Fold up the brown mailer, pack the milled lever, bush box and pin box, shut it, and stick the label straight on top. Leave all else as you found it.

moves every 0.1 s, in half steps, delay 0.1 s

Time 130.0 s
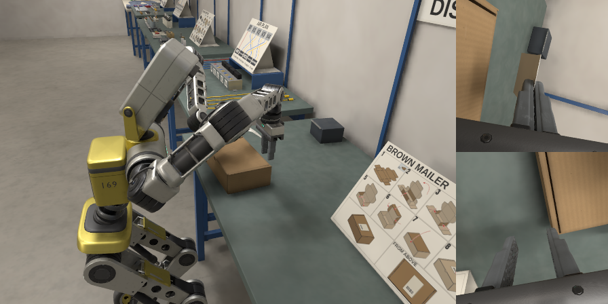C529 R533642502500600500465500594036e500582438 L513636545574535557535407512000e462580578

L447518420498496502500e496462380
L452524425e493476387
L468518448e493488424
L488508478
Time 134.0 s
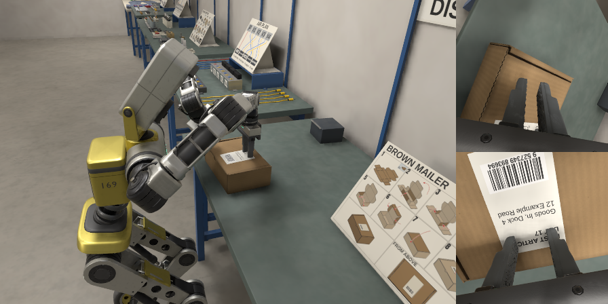C529 R519658534501600501464500593036e498589466 L484645553528582550571447547014e451581590

R492484497 L490474608498502510500e414570587
R468484486 L498472609501508504500e417578573
R445494478 L504472608502514500540e419584561
R458512485 L508476607502524498540e421590547
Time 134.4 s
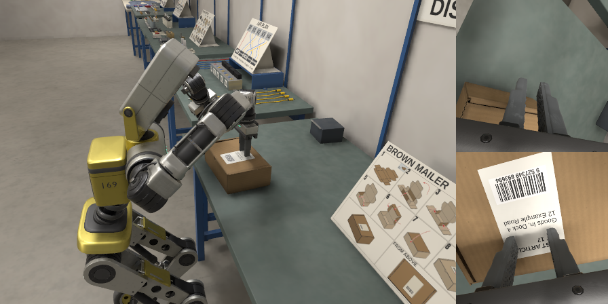C529 R514656532500600500464500593036e497587464 L482640576524586546576454546014e432597610

R483524493 L514478608502534498540
R498520498 L520480609504540501513
R500506498 L521482601504540501500
R498494498 L514490563504526499500
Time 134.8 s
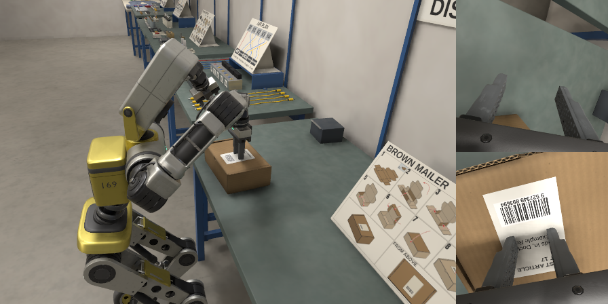C529 R510658531501600501464500593036e496585462 L485635599536586538585454524060e416618619

R490482496 L506496523502510498500
R468482486
R447496479
R458514485
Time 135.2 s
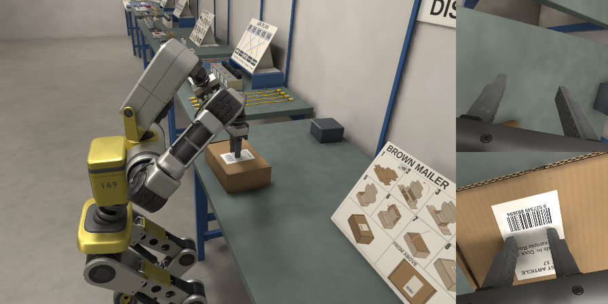C529 R505656529500600500464500593036e495582460 L486634605539585535587453517060e412624619

R483524493
R498518498
R500504500
R498492500
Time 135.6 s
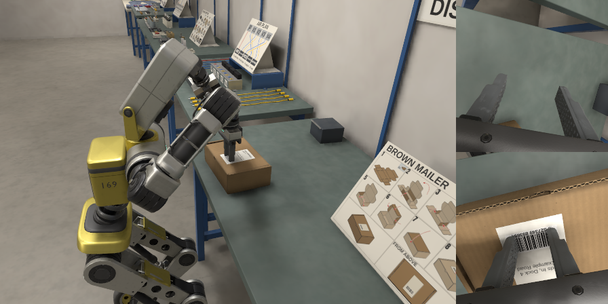C529 R501659527501600501464500593036e494581459 L486634605539585535587453517060e412624619

R496480497
R498482500
hold
hold
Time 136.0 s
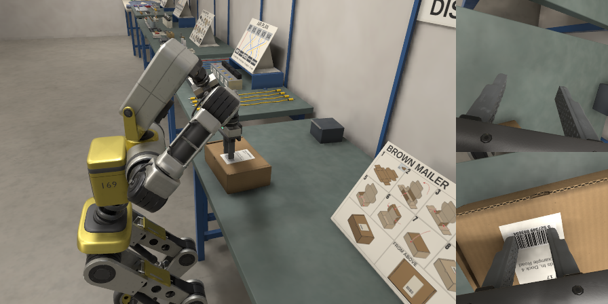C529 R500656527500600500464500593036e493580458 L486634605539585535587453517060e412624619

hold
R508462491500500500524
R516428480
R526434454
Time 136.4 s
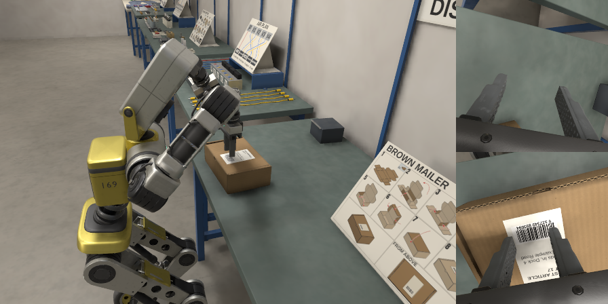C529 R502650526500600500464500593057e493579457 L487634605539585535587453517060e412624619

R536456429
R543466416e501488423
R543468412e499492423
R543468414e501498425
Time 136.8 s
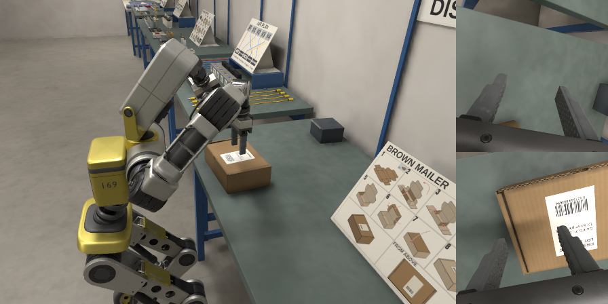C529 R510640510500600501464499593060e493576443 L487634605539585535587453517060e412624619

R545470412e500504427
R545468412e496506430
R542470420
R524482451
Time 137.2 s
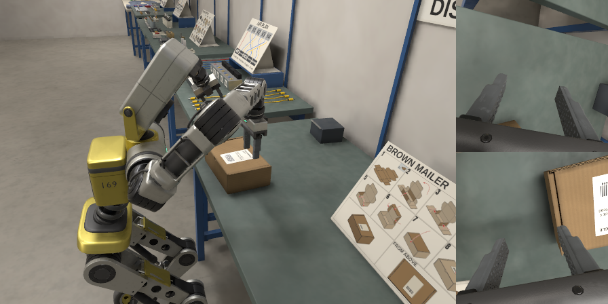C529 R519633491500600501464499593060e492576425 L486634605539585535587453517060e412624619

R509494483
hold
R500500502
hold
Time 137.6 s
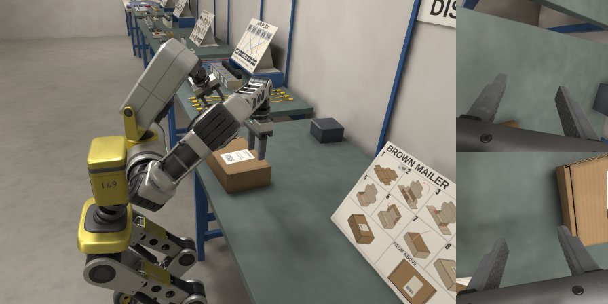C529 R521631487500600500464500593060e492577421 L486634605539585535587453517060e412624619

hold
R500500502
hold
hold
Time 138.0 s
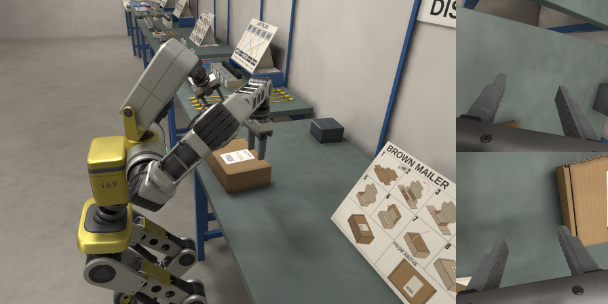C529 R521631487500600500464500593060e492577421 L486634605539585535587453517060e412623619

hold
hold
hold
hold
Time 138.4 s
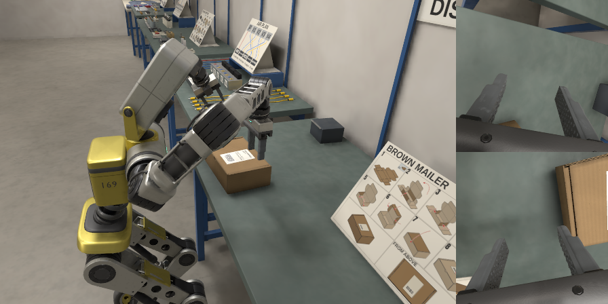C529 R521631487500600500464500593060e492577421 L486634605539585535587453517060e412623619

done
